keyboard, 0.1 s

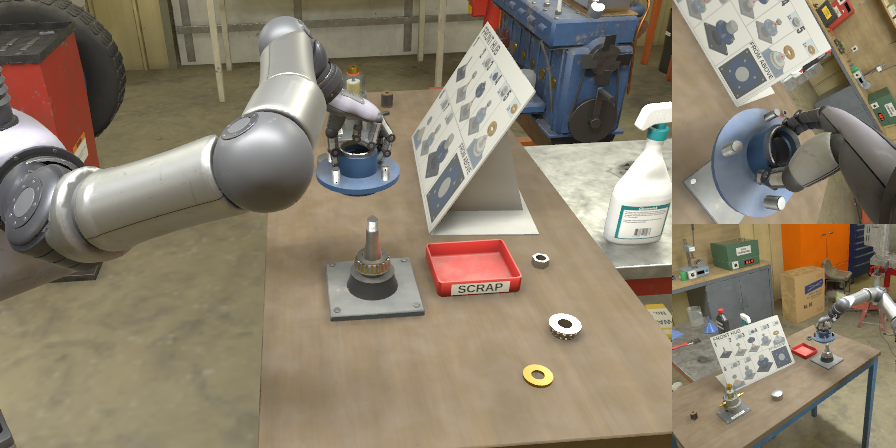R 20 409 860, -1 100 0, 97 1 24, 50, tips 12 9 105, 21 70 105, 5 71 105, -8 36 47. Base. Camera 619, -1 52 85, 100 3 0

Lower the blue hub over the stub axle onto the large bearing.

> d4 f3 s10 x15
